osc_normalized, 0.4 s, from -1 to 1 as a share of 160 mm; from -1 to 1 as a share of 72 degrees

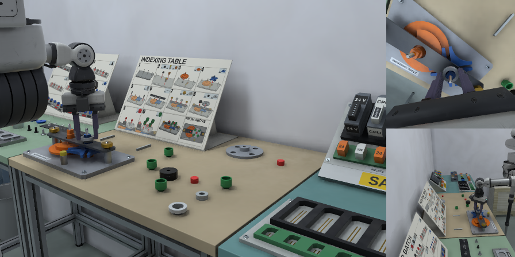R 586 295 76, 0 0 -100, 75 -66 0, 36. Base. Camera -24 -594 368, 75 61 -26, 63 -78 -2

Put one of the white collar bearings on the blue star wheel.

[0.000, -0.001, -0.030, 0.000, 0.000, 0.000, 0.50, 0.000, 0.000, 0.000]
